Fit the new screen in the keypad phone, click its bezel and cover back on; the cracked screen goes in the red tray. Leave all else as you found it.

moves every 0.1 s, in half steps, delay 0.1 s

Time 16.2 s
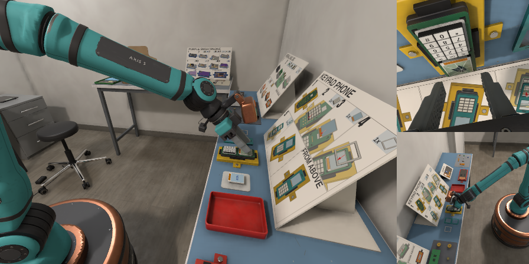C529 R538582376568572485522500597048

hold
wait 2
R500506498
R500514498
R500518498
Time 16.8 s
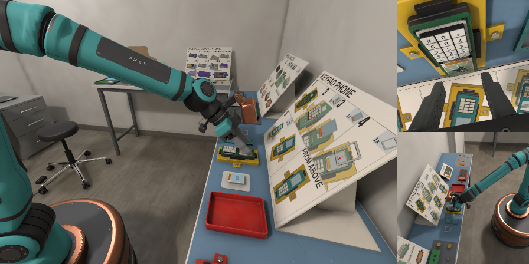C529 R538583376568572485522500597048

R498516498
hold
hold
hold
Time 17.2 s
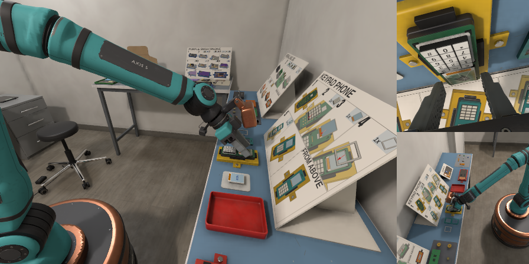C529 R538585375567572485522500597048

R498498500500500498495
hold
R498498500500500500495
hold
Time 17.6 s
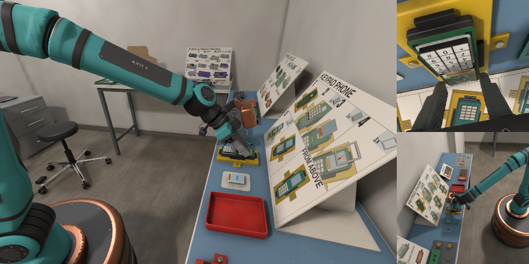C529 R539586375568572484522500597037

R498496499500500500495
hold
hold
hold
R498486500500500500495
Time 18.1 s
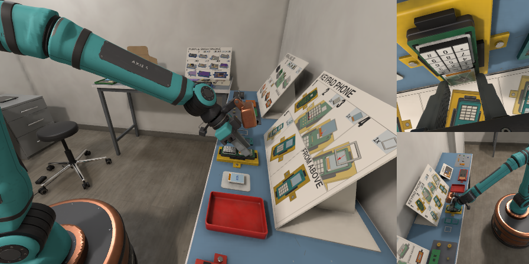C529 R539586375568572484522500597035

R498476498
R493458487
R487450472
R474458440500500502500
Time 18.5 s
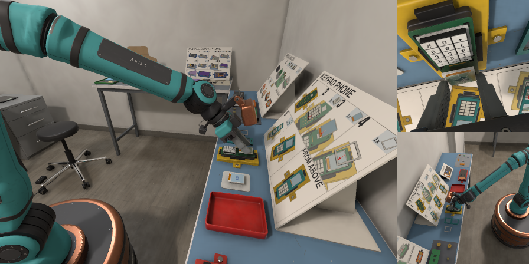C529 R538583375568572484522500597035

R463472412
R455484391501500504500
R451490384
R451490382501500504500
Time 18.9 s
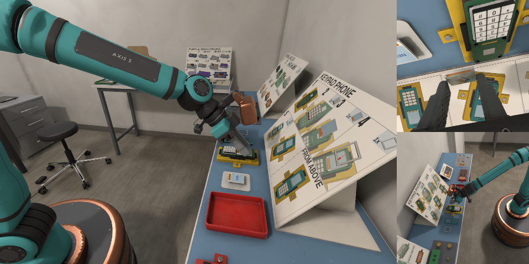C529 R534578363567573485522500598035

R451492382501502504500
R453492381501502506500
R451492384
R454492387499500504500
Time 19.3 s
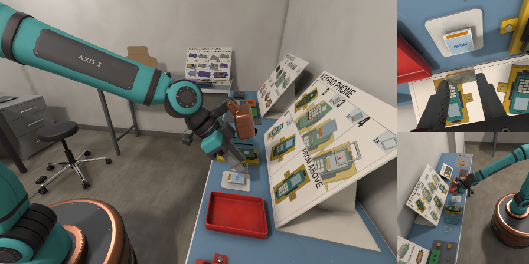C529 R526577343565575486522499597035

R456492397499500504500
R465494418
R474494440
R484496465
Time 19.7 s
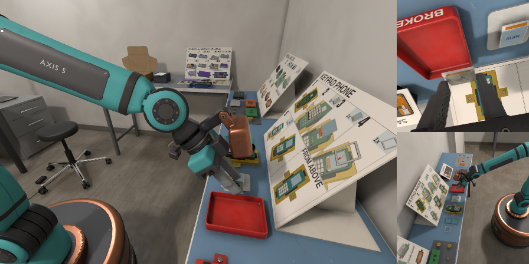C529 R519576326563576486522500598035

hold
hold
hold
hold
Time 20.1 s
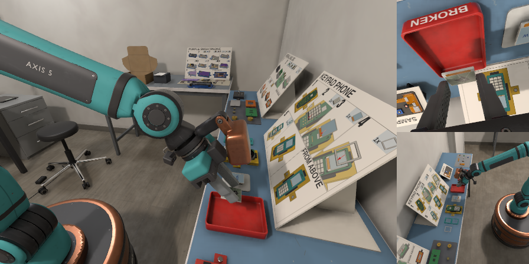C529 R517576322563576486522500597035

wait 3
R499508496
R499522494
R500542492
R498558492
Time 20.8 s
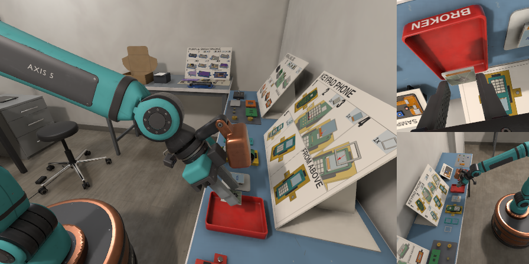C529 R517578321563576486522500597035

R499558494
R498550498
R498536500
R498526500
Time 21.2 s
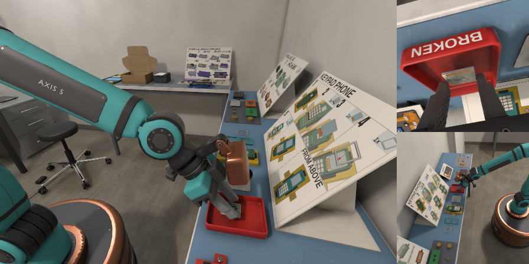C529 R517587320563576486522500597035

hold
R498506500500500500510
hold
hold
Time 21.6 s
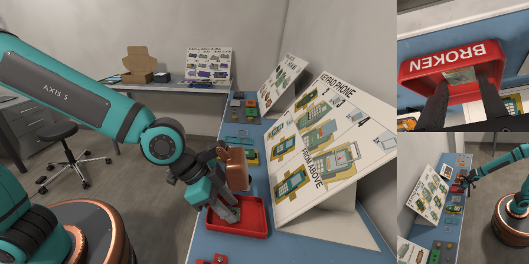C529 R517590320563576485522500597045

hold
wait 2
R498480498
R498462502500500500503
R504440519500500498500
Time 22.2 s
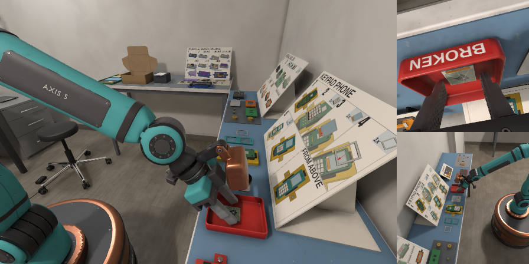C529 R517589320563576485522500597045

R510432545
R522446579499500494500
R531470608498500492500
R537492623498500490500
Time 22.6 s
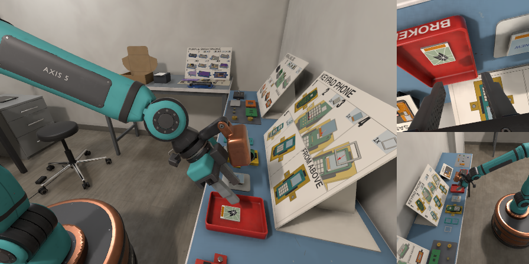C529 R520580329564575485522500597048

R534508619500500490500
R522524587
R512532551
R503528522
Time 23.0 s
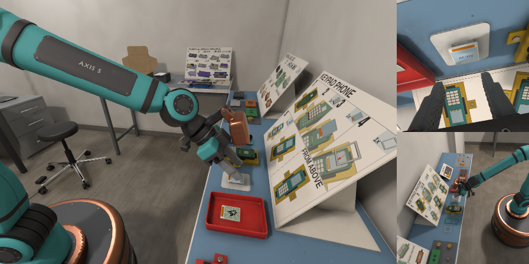C529 R525582346567572484523500597048

hold
hold
hold
hold
hold
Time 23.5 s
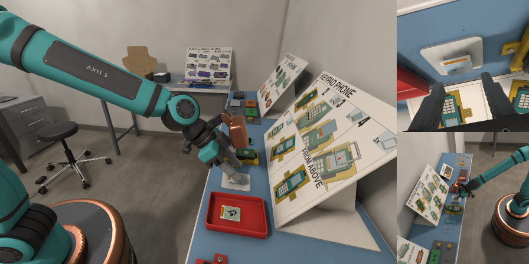C529 R526585348568572485523500597048

hold
R498506499500500500497
R499514496500500500496
R499518496
R498516499
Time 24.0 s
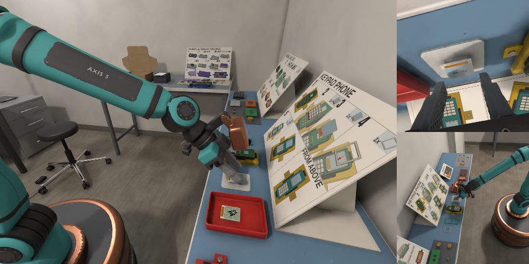C529 R526586348568572485523500597044

R498508499
hold
R498500499
R498498500500500500497
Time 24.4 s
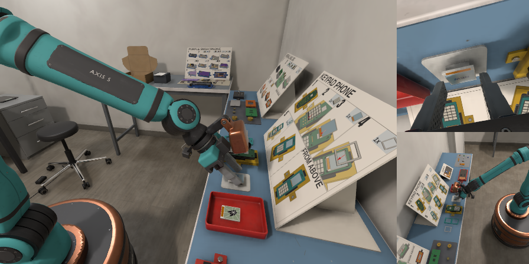C529 R526588348568572485523500597044

R498498500500500500496
hold
R498498499500500500497
hold
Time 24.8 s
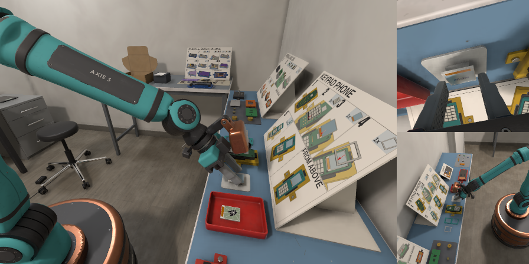C529 R526588348568572484523500597037

R498498499500500500497
hold
hold
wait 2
R498480500500500498494
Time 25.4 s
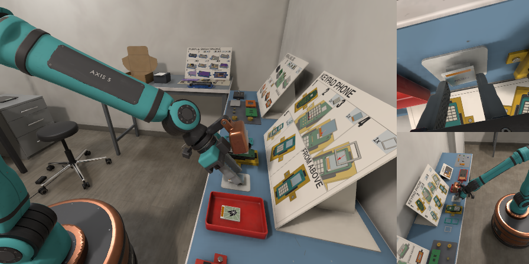C529 R526589348567572484523500597035

R499464504
R507448523502500500500
R520444549505500503500
R537456580509500504500
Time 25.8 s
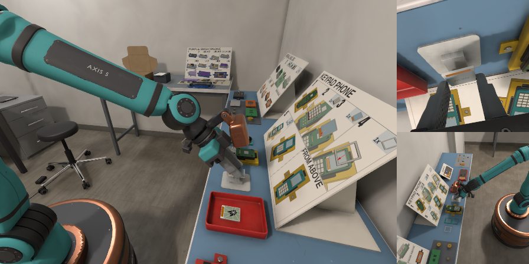C529 R527583349568572485523499597035

R547476604512500506500
R554492615514500505500
R551500611512498505500
R536510584509498504500
